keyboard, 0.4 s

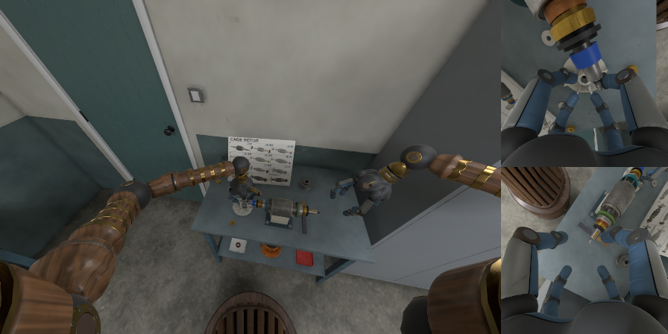R 396 609 379, -42 91 0, 28 13 95, 90, tips 0 -55 179, 55 0 179, 0 54 179, -54 0 179. L -45 818 524, 0 100 0, 18 0 -98, 43, tips 0 31 179, 32 0 179, 0 -31 179, -32 0 179. Base. Head 0 46. Camera 897, 0 72 69, 100 0 0

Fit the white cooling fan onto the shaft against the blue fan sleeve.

L> a3 f21 w1
